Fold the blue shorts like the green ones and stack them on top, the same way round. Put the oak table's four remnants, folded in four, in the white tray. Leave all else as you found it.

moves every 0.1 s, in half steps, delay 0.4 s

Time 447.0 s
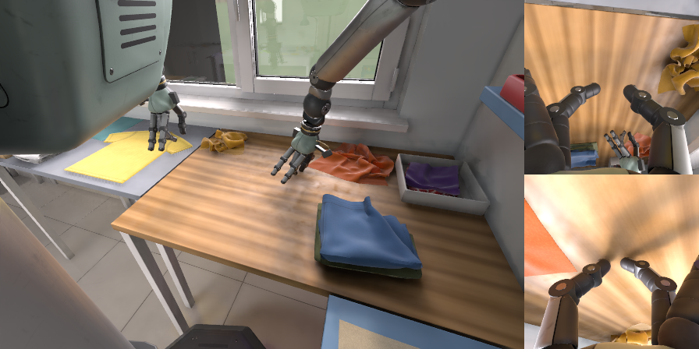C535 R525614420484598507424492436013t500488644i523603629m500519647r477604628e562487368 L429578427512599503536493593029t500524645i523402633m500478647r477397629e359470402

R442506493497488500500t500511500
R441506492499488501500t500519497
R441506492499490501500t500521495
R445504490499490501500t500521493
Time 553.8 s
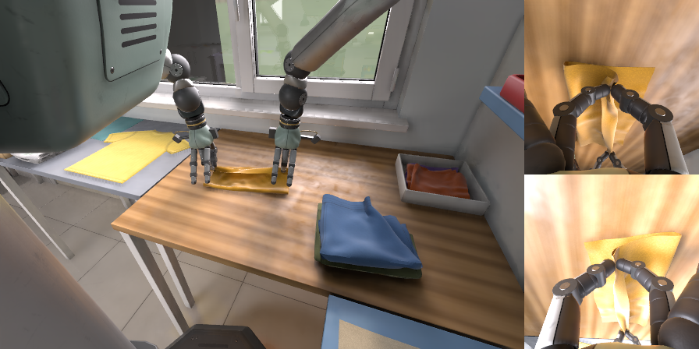C535 R513608415490599502481500402000t500496642i523603629m500513645r477602629e558484372 L453607423515599497519500598000t500508643i523397629m500491645r477397629e384493402

R500510506 L499508504
R499506501 L499506501
R497500500 L499504499
R499498499 L499500499
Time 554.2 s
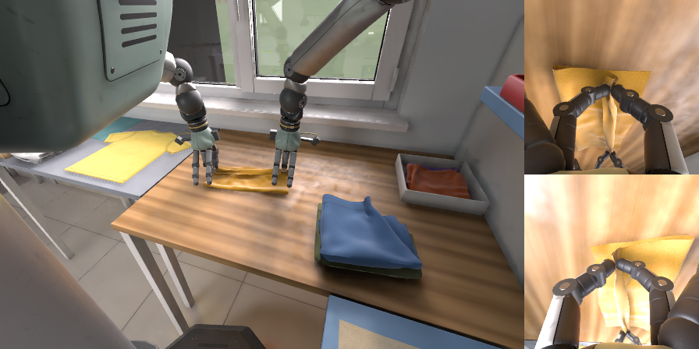C535 R513611418490599502481500402000t500496642i523603629m500513645r477602629e556487374 L454610425515599497519500598000t500508643i523397629m500491645r477397629e387496401

hold
hold
hold
hold
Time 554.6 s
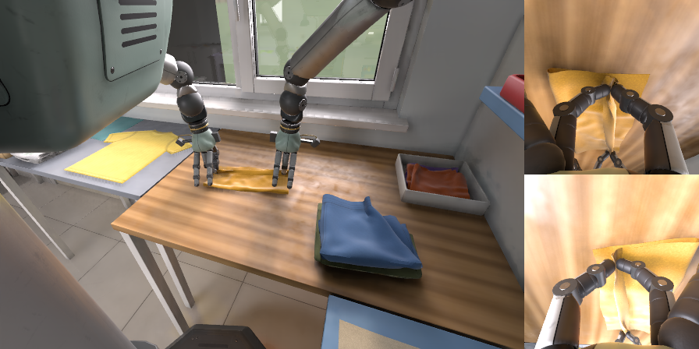C535 R513612418490599502481500402000t500496642i523603629m500513645r477602629e555488375 L454612425515599497519500598000t500508643i523397629m500491645r477397629e387496401

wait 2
Rt500486503m500502501 Lt500509502m500494502
Rt500479503m500507502 Lt500514502m500490502
Rt500477502m500511501 Lt500520502m500484502
Rt500485501m500511501 Lt500515500m500487500
Rt500489500m500511500 Lt500511500m500489500
Rt500491500m500511500 Lt500509500m500491500
Rt500490500m500511500 Lt500510500m500490500
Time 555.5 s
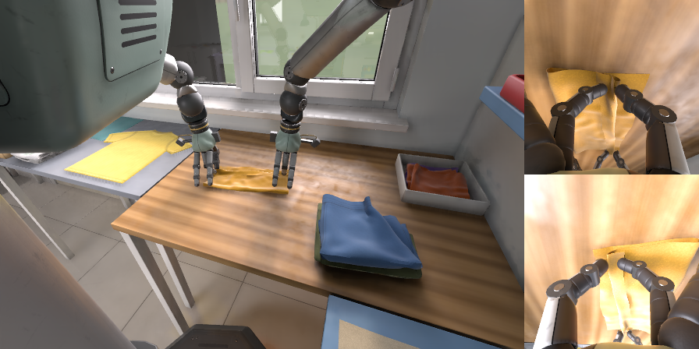C535 R513612418490599502481500402016t500483645i523603629m500516647r477602629e555488374 L454612425515599498519500598014t500516645i523397629m500485647r477397629e387496401

Rt500491500m500509500 Lt500510500m500491500
hold
hold
hold
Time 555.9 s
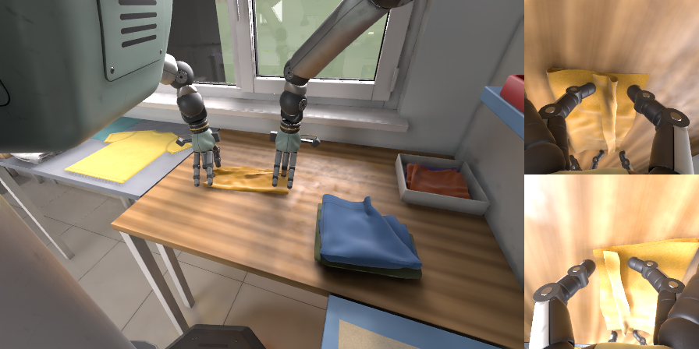C535 R513612418490599502481500402043t500469645i523603629m500530647r477602629e555488374 L454612425515599498519500598042t500530645i523397629m500471647r477397629e387496401

hold
hold
hold
hold
hold
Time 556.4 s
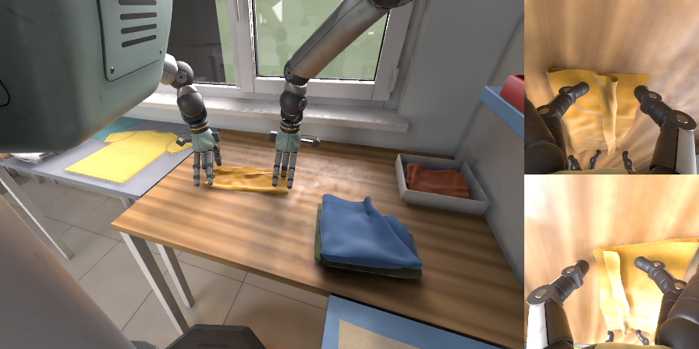C535 R513612418490599502481500402058t500462645i523603629m500537647r477602629e555488374 L454612425515599497519500598057t500538645i523397629m500464647r477397629e387496401

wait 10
R493498501 L499500499
R486498506 L499502499
R480500511 L497504497
R477500514 L497506497
R479500516 L499506499
R483498514
R487498516
R492498517 Lm500499500
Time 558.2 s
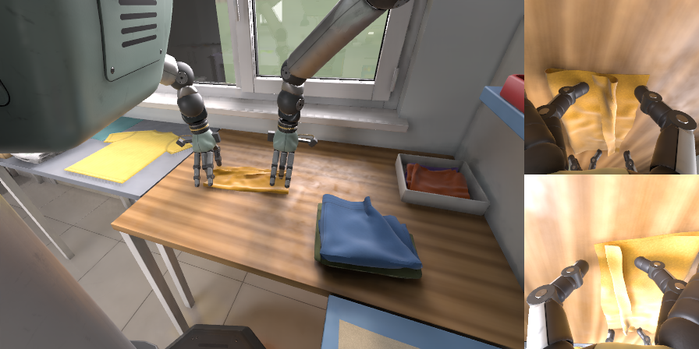C535 R511613420490599502481500402058t500462645i523603629m500537647r477602629e553488376 L454612425515599497519500598057t500538645i523397629m500464647r477397629e388497401

R494498520 L497500497
R494498520
R497496520
R500496520 Lm500499500
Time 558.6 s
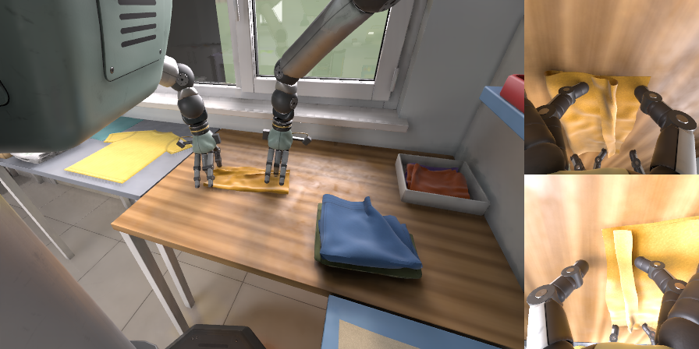C535 R507613424490599502481500402058t500462645i523603629m500537647r477602629e549489379 L454613425515599497519500598057t500538645i523397629m500464647r477397629e388497401

R499496518
R501496518
R501496518
R503496517 Lm500498500
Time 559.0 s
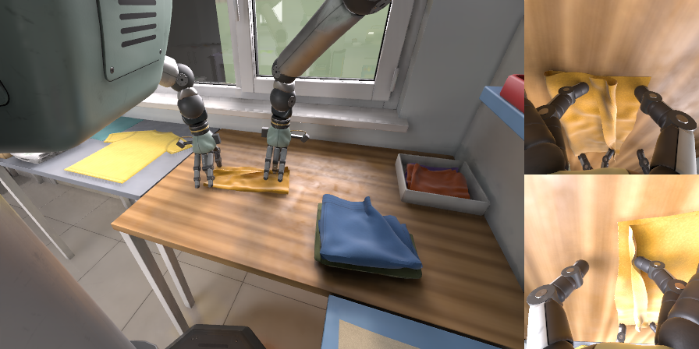C535 R507613428490599502481500402058t500462645i523603629m500537647r477602629e546490381 L454613425515599497519500598057t500539645i523397629m500464647r477397629e388497401

R503496514
R501496510
R500496503 L499498499500500500500
hold
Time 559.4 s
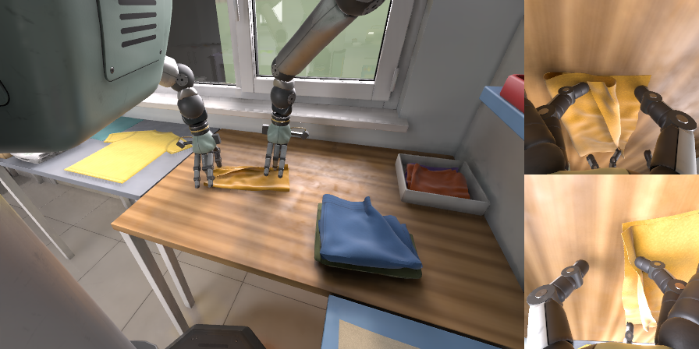C535 R507613433490599502481500402058t500462645i523603629m500537647r477602629e543490382 L454613425515599497519500598057t500539645i523397629m500464647r477397629e388497401

hold
hold
hold
hold
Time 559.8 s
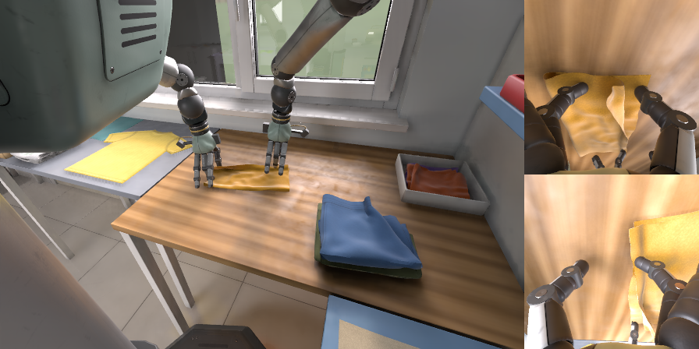C535 R508612435490599502481500402058t500462645i523603629m500537647r477602629e542490383 L454613425515599497519500598058t500539645i523397629m500463646r477397629e388497401

Rt500501500m500499500
R499492499t500504500m500496500 L496496501
R497486497t500505500m500495500 L494494506
R496478496500502500500t500505500m500495500 L489488511m500501500
R496472493501508499500t500505500m500494500 L483484514
R493468490501520499500t500501500m500498500e510482501 L473480516
R486468486499528499500t500509498i500498502m500487497r500498502 L466478517
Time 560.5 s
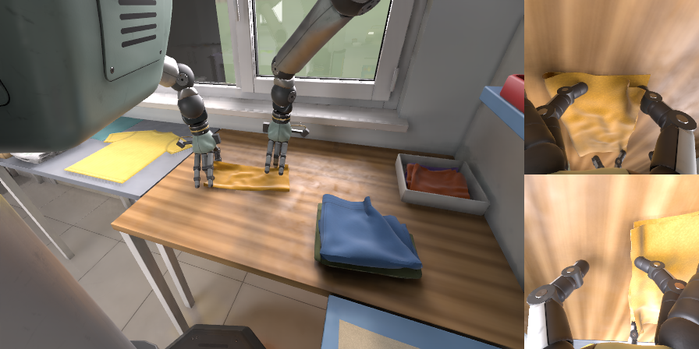C535 R508612435490599502481500402056t500462645i523603629m500536647r477602629e542490383 L454613426515599497519500598059t500539645i523397629m500462646r477397629e388497401

R480472483499532499500t500502500i500501500m500498500r500500501 L462476518
R479478482500532497500t500505499i500500501m500494499 L462476516
R477488480499532499500t500500501i500500499m500503501 L465474510500502500500
R479494482499532499500 L469472509503502500500
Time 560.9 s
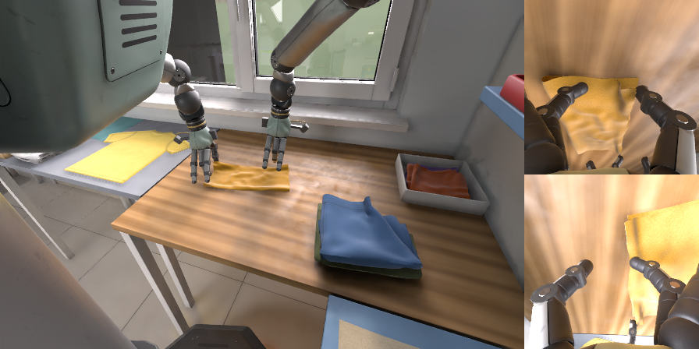C535 R507607434490599503474501403045t500467645i523603629m500530647r477602629e545486382 L450610429515599497518500598058t500539645i523397629m500463647r477397629e385495402

R479496482499532499500t500499500i500501499r500502498 L472472506503504500500
R477496483499532499500m500502500 L470470504503504500500
R477498483499534499500 L470470501503504500500
R476498482499532499500 L473470501503504500500e479474501
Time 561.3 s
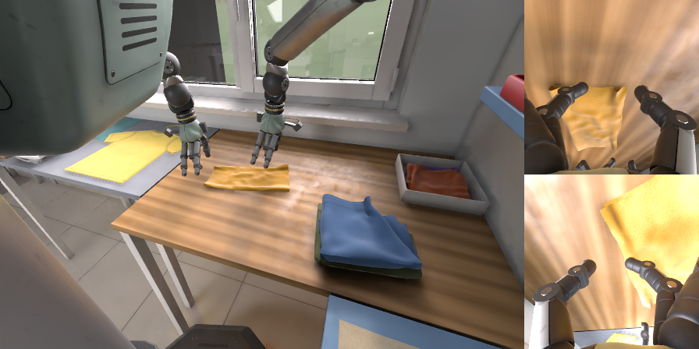C535 R503602431493600504452500412036t500471645i523602630m500525646r477601630e547485381 L443605433515599497519500598058t500539645i523397629m500463647r477397629e378491403

R477498483499532499500 L475470500
R479498484499532499500 L477470497501504501500
R476498482497532497500 L476470496503504500500
R477498483499532499500 L477472497503504500500
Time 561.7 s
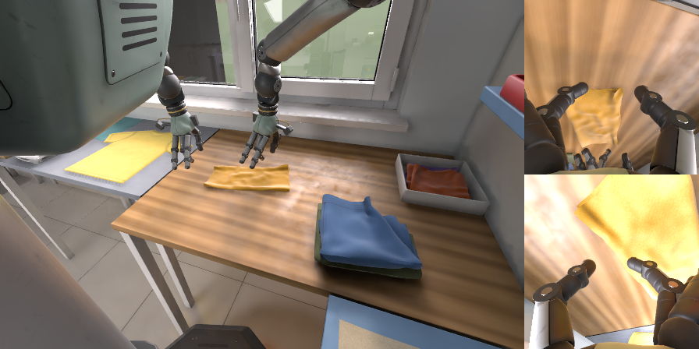C535 R499602428495600504432500427039t500471645i523603629m500527647r477601631e546488381 L437599434515599499522497598058t500539645i523397629m500463647r477397629e371486403

R479498484499534499500 L480474497501504501500
R480498483499532499500 L483474494501504501500
R479500484499532501500 L486474494501506501500
R480502483499532501500 L484476493501506501500
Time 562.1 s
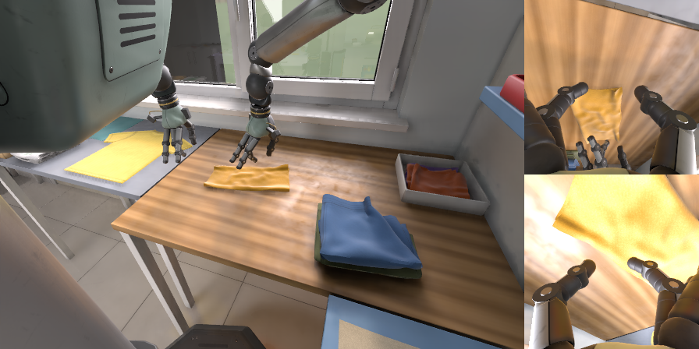C535 R494602424498600504416500446040t500471645i523603629m500528647r477601631e544490382 L432593434515599501524496597058t500539645i523397629m500463647r477397629e365481403

R480504483499532501500 L486476492501506501500
R479508484499532501500 L484476493501504501500
R480508486499532501500 L484478490501504501500
R482510484499532501500 L486478489501506501500
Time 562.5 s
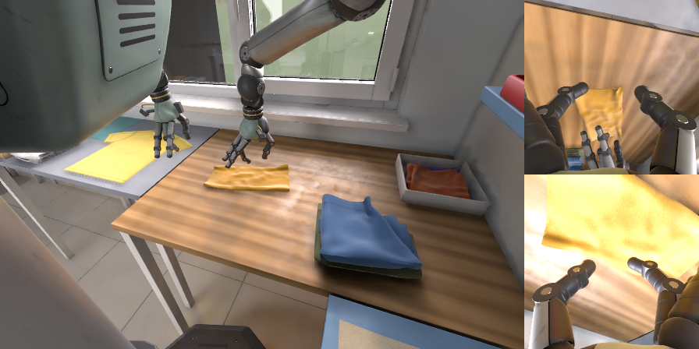C535 R489602421499600503404499472040t500471645i523603629m500528647r477601631e542493382 L427587434514599502529494596058t500539645i523397629m500463647r477397629e360476402

R482510484497532503500e489512503 L489478489501506501500
R480510486497532503500 L490480487501506501500
R484508487499526501500 L493484490
R490506490500518500500 L496488493501502501500
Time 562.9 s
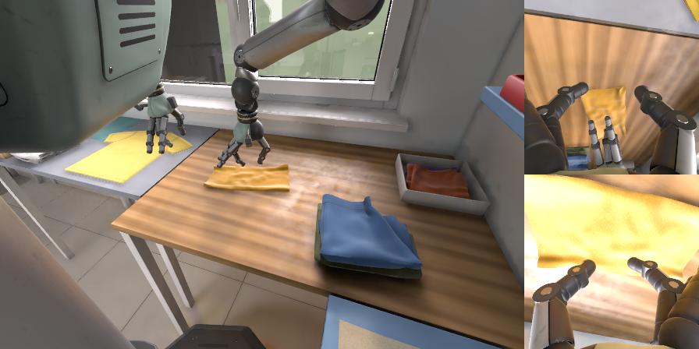C535 R485604418498600502400499496040t500471645i523603629m500528647r477601631e541497381 L424582432513599502532493595058t500539645i523397629m500463647r477397629e356472401

R494502494500510500500 L497492494
hold
hold
hold
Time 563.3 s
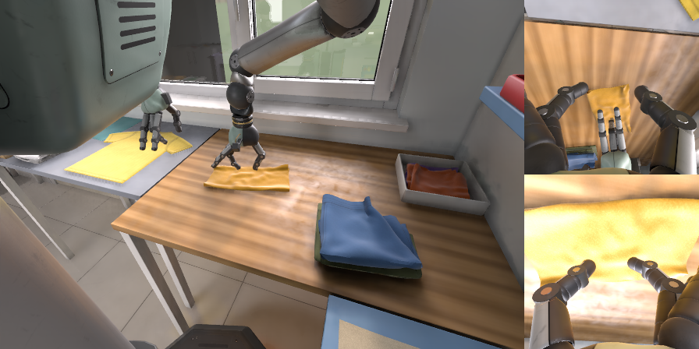C535 R481606415498600500401497515040t500471645i523603629m500528647r477601631e539499381 L422579431513599503535493593058t500539645i523397629m500463647r477397629e354471401

hold
hold
R501498499 L501500496
hold
R501500499
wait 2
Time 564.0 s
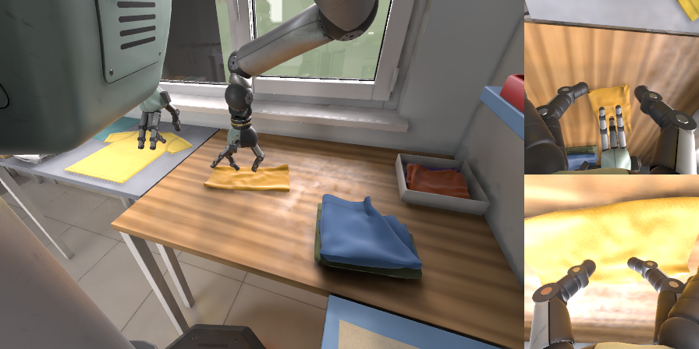C535 R480606415498600500402498520040t500471645i523603629m500528647r477601631e539500381 L422578430512599503536493593058t500539645i523397629m500463647r477397629e354470401

R499508496
R497518494500498500500
R497526494
R496530496500498500500
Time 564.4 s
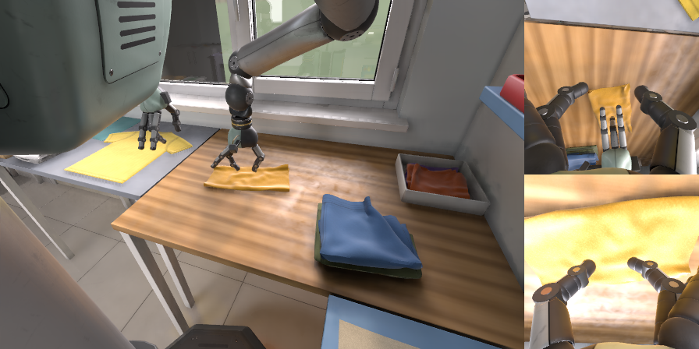C535 R481606415498600500402498520040t500471645i523603629m500528647r477601631e539500381 L422578430512599503536493593058t500539645i523397629m500463647r477397629e354470401

R497526497501498501500
R499520499
R501512499
R500508497500500500500
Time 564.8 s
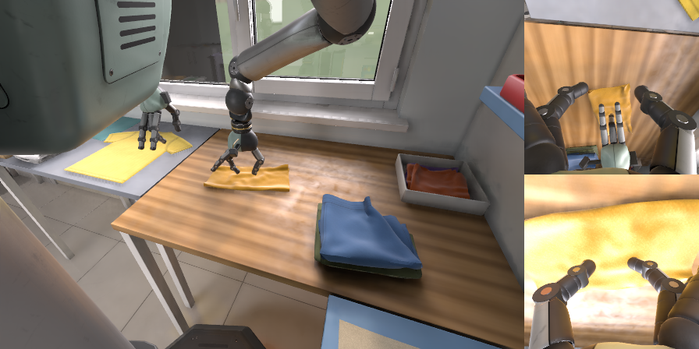C535 R480610414498600500402498519040t500471645i523603629m500528647r477601631e538502381 L422578430512599503536493593058t500539645i523397629m500463647r477397629e354470401

Rt500500501
hold
hold
Rt500499501
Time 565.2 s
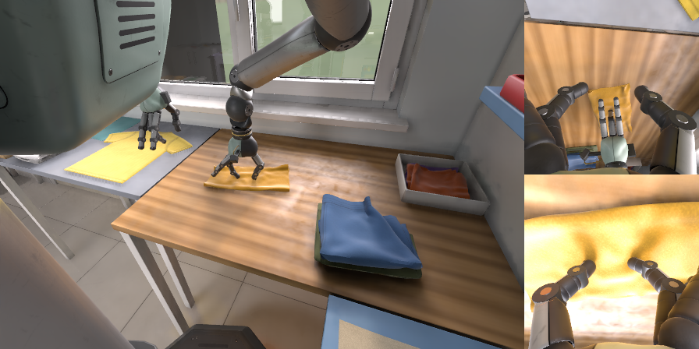C535 R480614414497600500402497518039t500471644i523603629m500528646r477601631e536504381 L422578430512599503536493593058t500539645i523397629m500463647r477397629e354470401

Rt500507500i500501499m500492500r500504496
Rt500518499m500487499
Rt500518499m500487499
Rt500519498m500487498
Rt500515497m500487497
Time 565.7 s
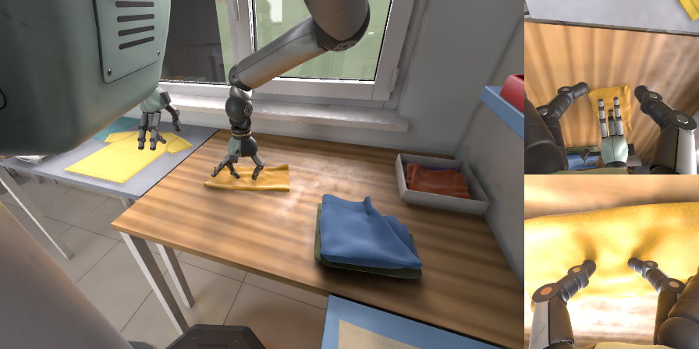C535 R480614414498600500402498518039t500471644i523603629m500528646r477601631e536504381 L422578430512599503536493593058t500539645i523397629m500463647r477397629e354470401

Rm500487497
Rt500506499m500490497
Rm500490497
hold
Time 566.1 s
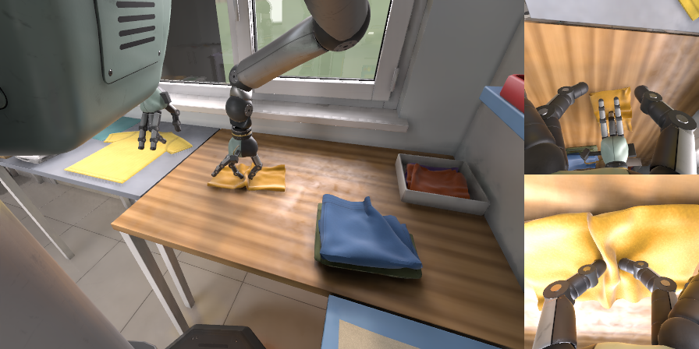C535 R480614415498600500402498518011t500487643i523603628m500515645r477602630e536504381 L422578430512599503536493593058t500539645i523397629m500463647r477397629e354470401

R500506497
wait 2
R500502497
R500498497
R500490497
R500482497
R500478497
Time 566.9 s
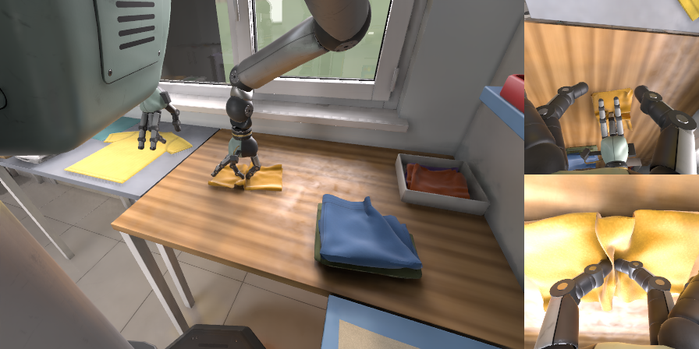C535 R480615415498600500402497518000t500492643i523604628m500510645r477602630e536504381 L422578430512599503536493593058t500539645i523397629m500463647r477397629e354470401

R500478497
R500480497
R499480499
R499484499
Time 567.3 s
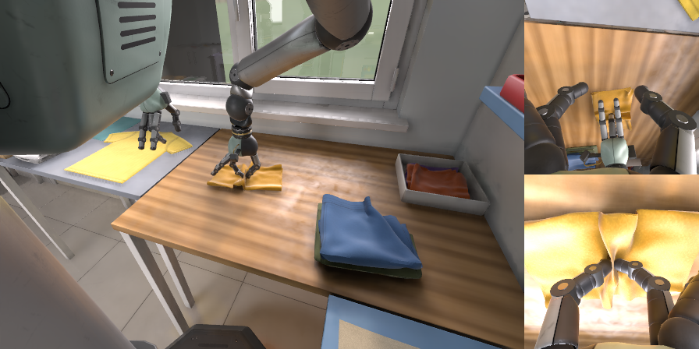C535 R480613415497600500402497518000t500492643i523604628m500510645r477602630e537504381 L422578430512599503536493593058t500539645i523397629m500463647r477397629e354470401

R500488497
R500492497
hold
hold
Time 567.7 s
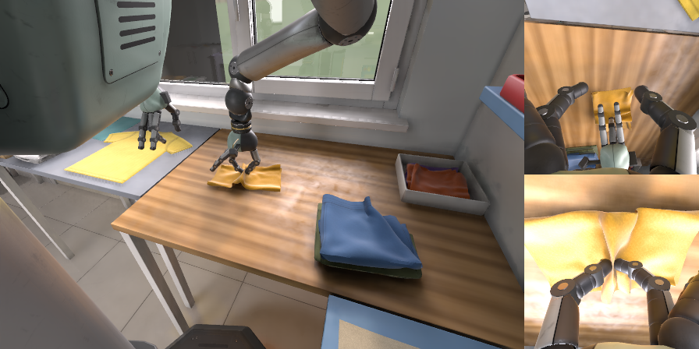C535 R480609414497600500402497518000t500492643i523604628m500510645r477602630e538502381 L422578430512599503536493593058t500539645i523397629m500463647r477397629e354470401

hold
hold
hold
hold
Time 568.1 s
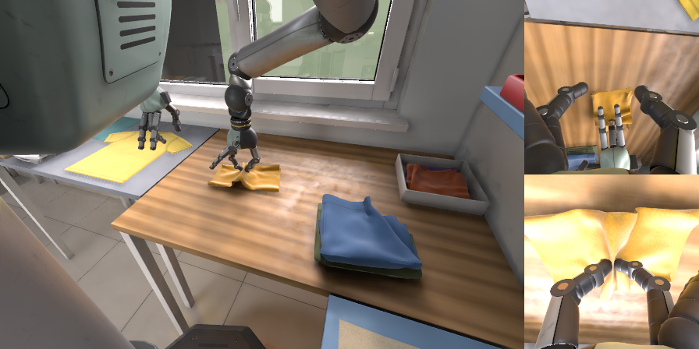C535 R480607414497600500402497518000t500492643i523604628m500510645r477602630e539501381 L422578430512599503536493593058t500539645i523397629m500463647r477397629e354470401

R500492497
R500484497
R501474499503500500500
R503468500504502501500
R501466501
R501464501503500500500e507478504
R504462501503502500500e508478503
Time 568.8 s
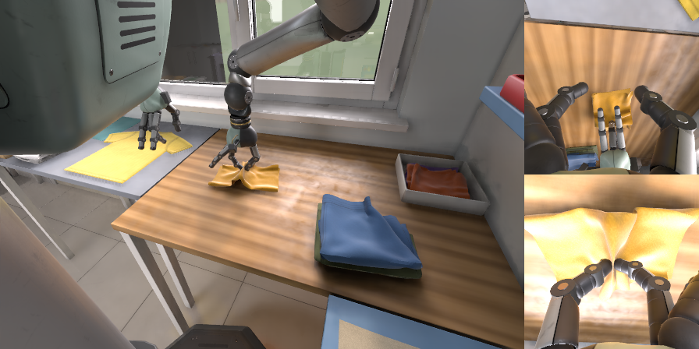C535 R480605414497600500402497518000t500492643i523604628m500510645r477602630e539500381 L422578430512599503536493593058t500539645i523397629m500463647r477397629e354470401

R504464501e510480501
R501462501501500501500e507484501
R501460501504500501500e507482501
R504460501504504501500e511478500
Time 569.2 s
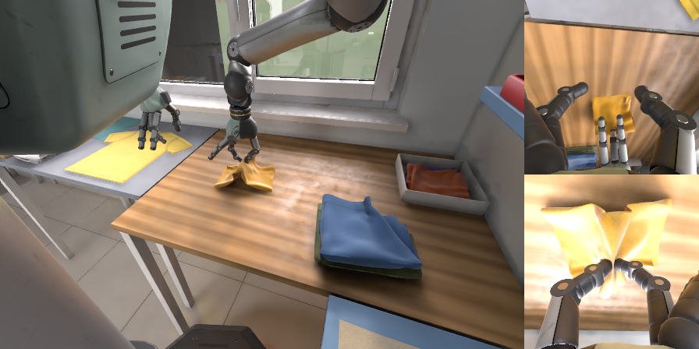C535 R481597415497600503402496519000t500492643i523604628m500510645r477602629e542497381 L422578430512599503536493593058t500539645i523397629m500463647r477397629e354470401

R507462501503506500500e508470503
R508458503504506499500e510460504
R508458503506506500500e508462503
R510458501506506500500e510462501
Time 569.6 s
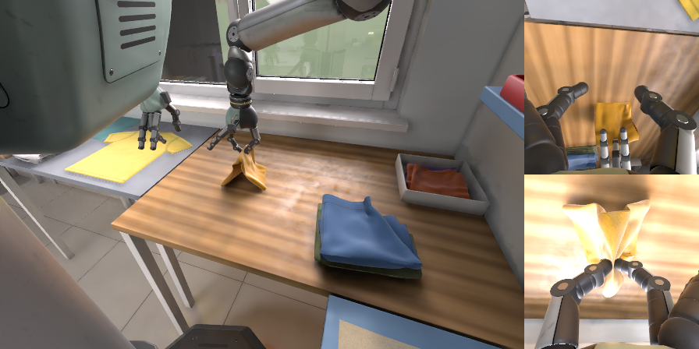C535 R481589416496600506402495520000t500492643i523604628m500510645r477602629e545492381 L422578430512599503536493593058t500539645i523397629m500463647r477397629e354470401

R513456501503506500500e511458500
R516456501503508500500e511466497
R514454503504508499500e514472494
R510464501504504499500e508474497
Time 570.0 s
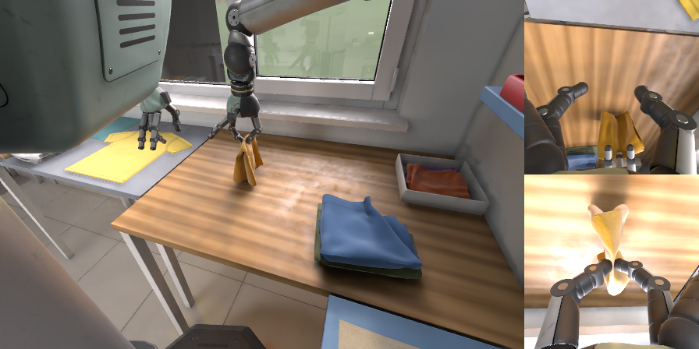C535 R483581417496599509403494524000t500492643i523604628m500510645r477602629e548485381 L422578430512599503536493593058t500539645i523397629m500463647r477397629e354470401

R507472501503504500500e503472500
R506486500
hold
hold
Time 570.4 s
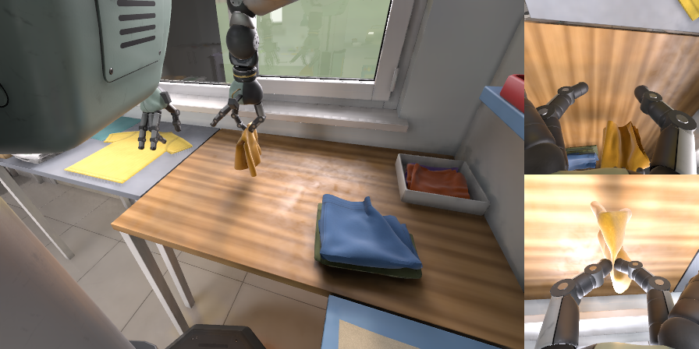C535 R486572418497599512404493529000t500492643i523604628m500510645r477603629e551477380 L422578430512599503536493593058t500539645i523397629m500463647r477397629e354470401

hold
hold
hold
hold
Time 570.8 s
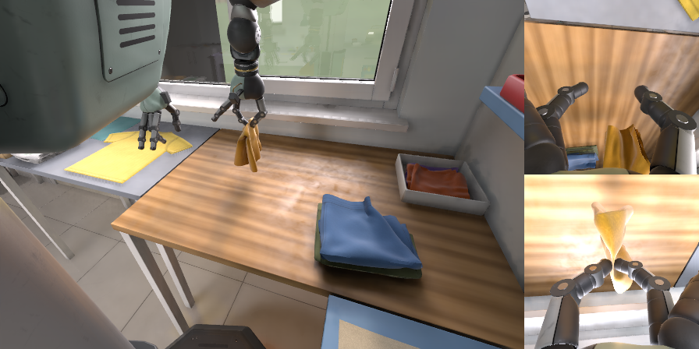C535 R487569419497599513405493530000t500492643i523604628m500510645r477603629e552473379 L422578430512599503536493593058t500539645i523397629m500463647r477397629e354470401

hold
hold
hold
hold
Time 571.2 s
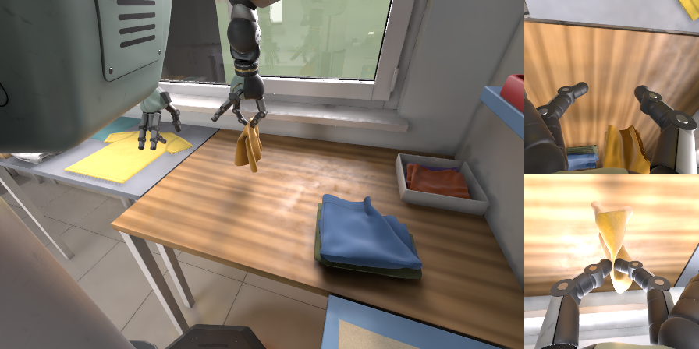C535 R487569419497599513405493530000t500492643i523604628m500510645r477603629e552473379 L422578430512599503536493593058t500539645i523397629m500463647r477397629e354470401

hold
hold
hold
hold
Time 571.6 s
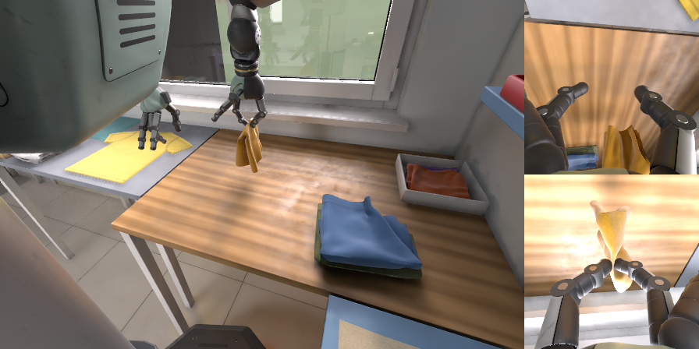C535 R487569419497599513405493530000t500492643i523604628m500510645r477603629e552473379 L422578430512599503536493593058t500539645i523397629m500463647r477397629e354470401

hold
hold
hold
hold
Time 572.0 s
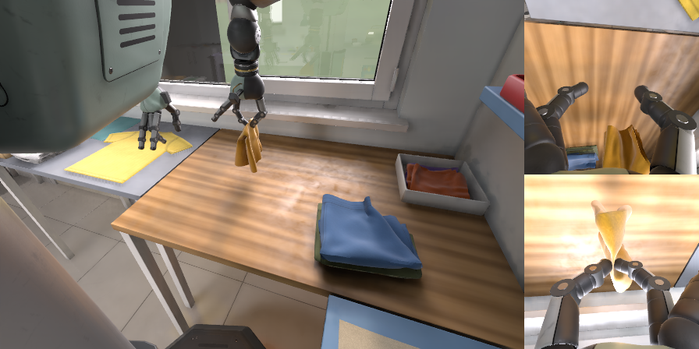C535 R487569419497599513405493530000t500492643i523604628m500510645r477603629e552473379 L422578430512599503536493593058t500539645i523397629m500463647r477397629e354470401

hold
hold
R513494496501504501500
R530488496503510500500
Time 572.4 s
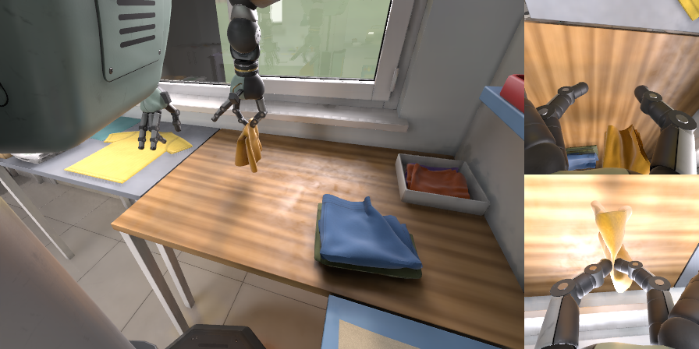C535 R487569419497599513405493530000t500492643i523604628m500510645r477603629e552473379 L422578430512599503536493593058t500539645i523397629m500463647r477397629e354470401

R548484494503518500500e528488477
R562480491503524500500e534470472
R566478493503524500500e535468467
R566478493503524500500 Le506496503
R566482493503526500500
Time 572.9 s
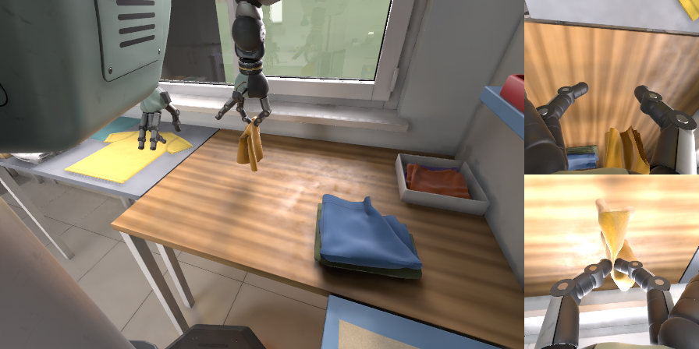C535 R493567418498599515407493537000t500492643i523604628m500510645r477603629e556472376 L422578430512599503536493593058t500539645i523397629m500463647r477397629e354470401

R568482494503526500500
R568484494501524499500
R568482494501524499500
R565484494504524499500
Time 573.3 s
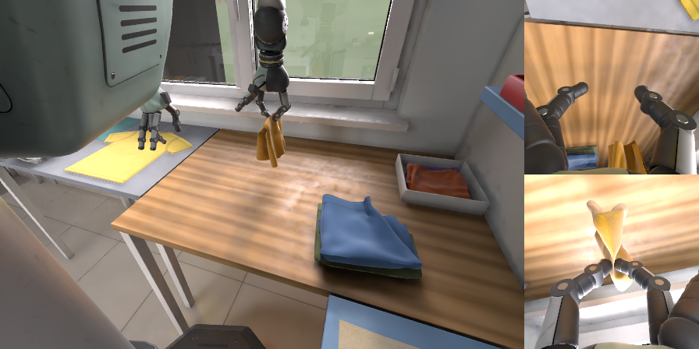C535 R506564417500599517415492552000t500492643i523604628m500510645r477603629e563467370 L422578430512599503536493593058t500539645i523397629m500463647r477397629e354470401

R565486494504526499500
R565488494503526500500
R568490494503526500500
R568492494503524500500
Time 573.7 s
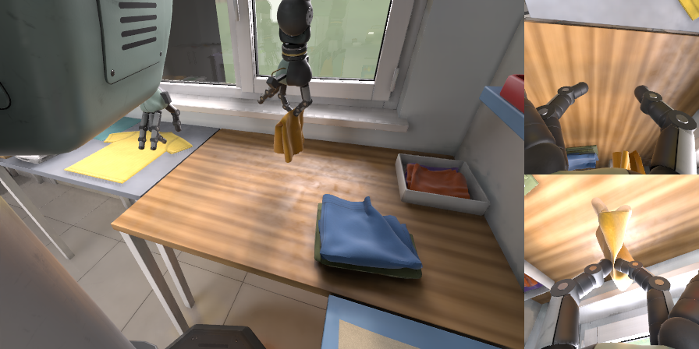C535 R521560416504598518426491567000t500492643i523604628m500510645r477603629e571466360 L422578430512599503536493593058t500539645i523397629m500463647r477397629e354469401

R565492494504524499500
R565494494504524499500
R566496496503524500500e513496470
R569498496503524500500
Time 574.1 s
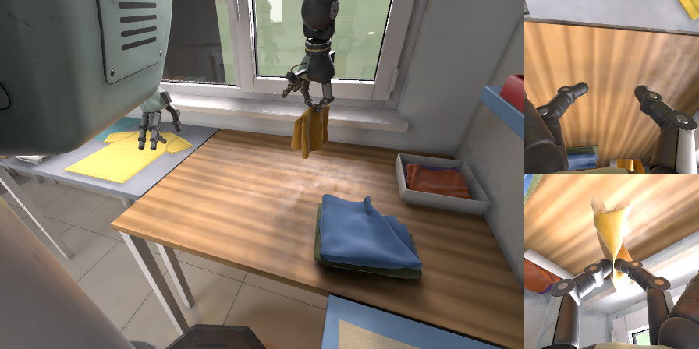C535 R537558416508598519440489579000t500492643i523604628m500510645r477603629e577467351 L422578430512599503536493593058t500539645i523397629m500463647r477397629e354469401

R569498496504524499500
R569498496504524499500
R572498496504524499500
R571498497504524499500
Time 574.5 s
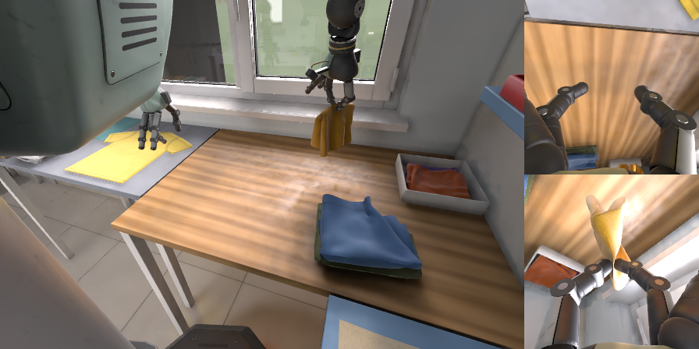C535 R552558415511597519456487589000t500492643i523604628m500510645r477603629e581467342 L422578430512599503536493593058t500539645i523397629m500463647r477397629e354469401

R574498497504524499500
R574498497504524499500
R572500496504524499500
R569500496504524499500
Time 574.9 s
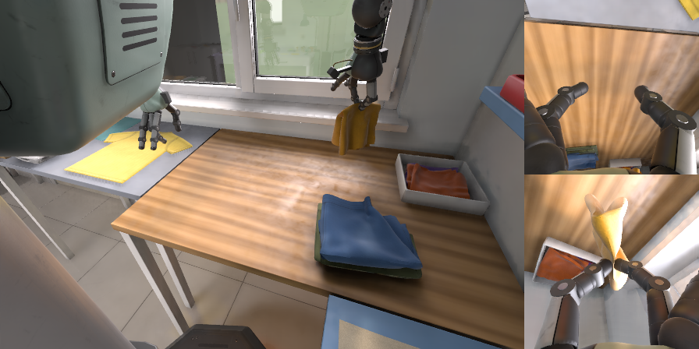C535 R570558415516597520475485596000t500492643i523604628m500510645r477603629e584468334 L422578430512599503536493593058t500539645i523397629m500463647r477397629e354469401

R568498497504524499500e500498500
R565498497504524499500e499496501
R562498497504524499500e499498504
R561500496506524500500
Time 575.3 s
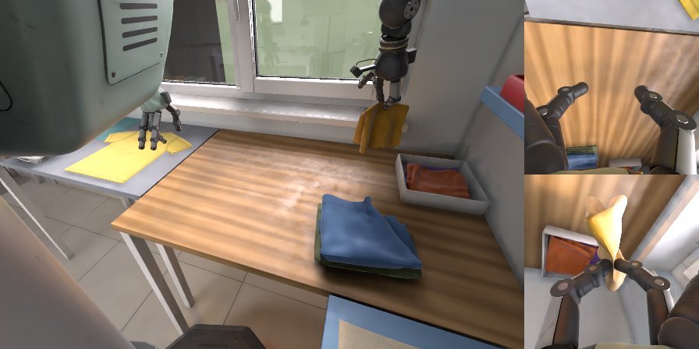C535 R585558414520596519490483598000t500492643i523604628m500510645r477603629e584469331 L422578430512599503536493593058t500539645i523397629m500463647r477397629e354469401

R555500496506522500500
R552500493504520499500
R548500494504518499500
R545502494504514501500
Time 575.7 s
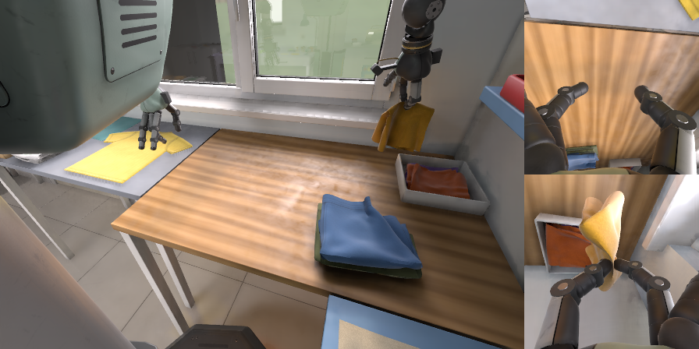C535 R600559414523596518508480598000t500492643i523604628m500510645r477603629e585469330 L422578430512599503536493593058t500539645i523397629m500463647r477397629e354469401

R542504494504510501500
R541506493506508500500
R540508491506506500500
R537510491506508500500
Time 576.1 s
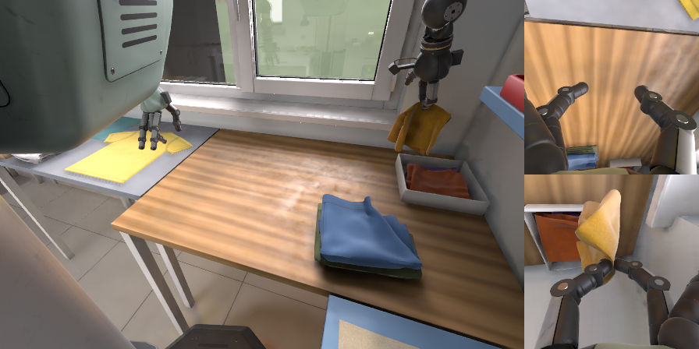C535 R611559413526595517522477595000t500492643i523604628m500510645r477603629e585469330 L422578430512599503536493593058t500539645i523397629m500463647r477397629e354469401

R535512493506508500500
R533512493506508500500
R530512493503506500500
R523510494503506500500
